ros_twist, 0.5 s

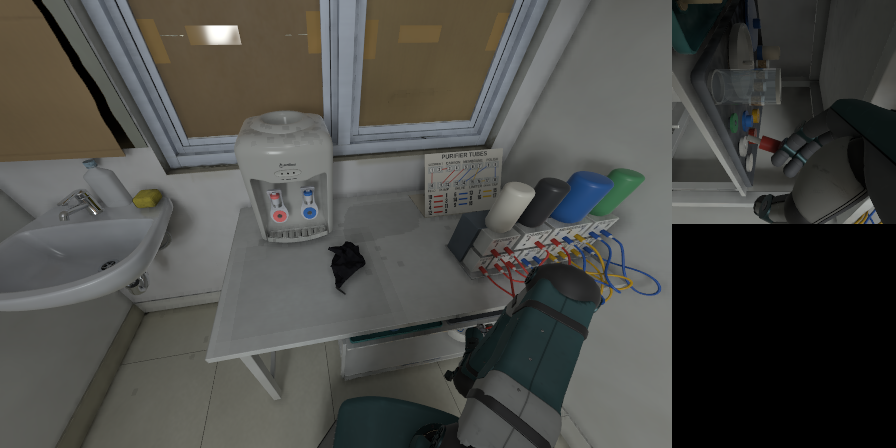R 425 -250 575, 29 -72 -64, 95 11 30, 31, tips 15 24 124, 21 70 125, 4 70 125. Base. Camera 22 190 1397, 73 15 -66, 20 -98 0

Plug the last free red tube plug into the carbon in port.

twist: {linear: {x: 0.076, y: 0.014, z: 0.003}, angular: {x: -0.04, y: 0.09, z: 0.15}}
gripper: {position: 0.031}
thumb: {thumb_x: 0.000, thumb_y: 0.000, thumb_z: 0.000}
index: {index_x: 0.000, index_y: 0.000, index_z: 0.000}
middle: {middle_x: 0.000, middle_y: 0.000, middle_z: 0.000}
cmd_vel: {linear: {x: 0.000, y: 0.000}, angular: {z: 0.000}}
